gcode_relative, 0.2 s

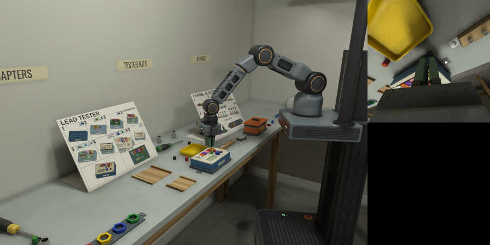R 552 193 62, 0 3 -100, -82 -58 -2, 7. Base. Camera 479 1469 540, 15 -95 -28, -99 -16 -1

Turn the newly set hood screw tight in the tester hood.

G91 G1 X-6.1 Y-2.2 Z0.0 A0.1 B1.0 C-24.1 S0.2
